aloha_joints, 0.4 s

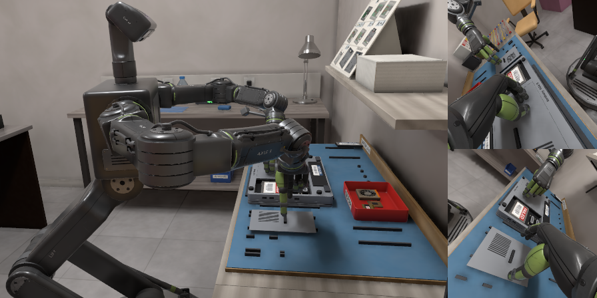R joints 102 71 -106 108 117 -57 -44, 425 -258 73, -1 -1 -100, 31 95 -2, 85, tips 15 -4 124, 23 96 126, 6 96 125, -10 40 66, -21 39 60. L joints 87 30 -89 91 114 -63 -50, 446 16 59, 1 1 -100, 24 97 1, 8, tips 15 -34 124, 24 -58 125, 6 -58 125, -10 -40 66, -21 -39 60. Torso joints 319. Base. Camera 205 -1072 485, 8 95 -31, 100 -9 -3
[1.510, 0.524, -1.553, 1.592, 1.985, -1.103, -0.864, 0.09, 0.015, -0.034, 0.124, 0.024, -0.058, 0.125, 0.006, -0.058, 0.125, -0.010, -0.040, 0.066, -0.021, -0.039, 0.060, 1.779, 1.241, -1.845, 1.882, 2.036, -0.988, -0.773, 0.89, 0.015, -0.004, 0.124, 0.023, 0.096, 0.126, 0.006, 0.096, 0.125, -0.010, 0.040, 0.066, -0.021, 0.039, 0.060, 0.319, 0.000, 0.000, 0.000]

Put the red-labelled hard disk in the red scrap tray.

[1.504, 0.523, -1.555, 1.590, 1.984, -1.100, -0.868, 0.08, 0.015, -0.036, 0.124, 0.023, -0.057, 0.126, 0.006, -0.058, 0.126, -0.010, -0.040, 0.066, -0.021, -0.039, 0.060, 1.888, 1.188, -1.967, 2.114, 1.541, -0.801, 0.119, 0.71, 0.015, 0.010, 0.124, 0.023, 0.090, 0.126, 0.006, 0.089, 0.125, -0.010, 0.041, 0.066, -0.021, 0.039, 0.059, 0.320, 0.000, 0.000, 0.000]
